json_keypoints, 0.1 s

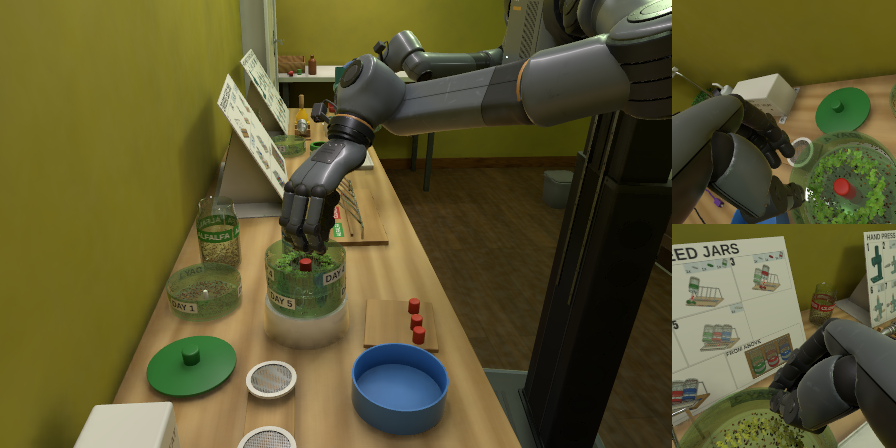R 481 -282 995, 34 40 -85, 77 -64 1, 0, tips 17 40 122, 24 52 125, 6 52 124, -13 48 121. L 468 389 969, -1 8 -100, -53 -84 -6, 27, tips 17 -25 123, 26 -69 124, 6 -69 124, -14 -68 121. Base. Camera 384 983 1273, 8 -90 -43, -100 -9 1
{"right": {"points": [440.2, -330.3, 1096.9, 473.6, -275.7, 994.9, 488.9, -288.5, 995.1], "thumb": [16.6, 40.0, 122.3], "index": [23.9, 51.9, 124.5], "middle": [5.6, 52.4, 123.5], "ring": [-12.6, 47.8, 120.6]}, "left": {"points": [468.3, 379.9, 1088.6, 455.0, 369.0, 967.5, 480.2, 408.8, 970.4], "thumb": [16.7, -25.2, 123.3], "index": [25.5, -69.2, 124.4], "middle": [5.6, -68.7, 124.3], "ring": [-14.4, -67.5, 120.7]}, "base": [0.0, 0.0, 0.000]}

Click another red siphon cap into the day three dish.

{"right": {"points": [446.9, -281.4, 1112.5, 477.4, -225.1, 1010.5, 493.4, -237.1, 1010.6], "thumb": [22.8, 75.1, 101.7], "index": [21.9, 27.0, 110.6], "middle": [5.6, 42.3, 117.6], "ring": [-12.7, 42.5, 117.9]}, "left": {"points": [435.9, 416.5, 1088.7, 421.6, 406.0, 967.6, 449.7, 445.4, 970.5], "thumb": [16.7, -24.2, 123.3], "index": [25.4, -69.9, 124.4], "middle": [5.6, -69.5, 124.3], "ring": [-14.7, -69.7, 120.7]}}
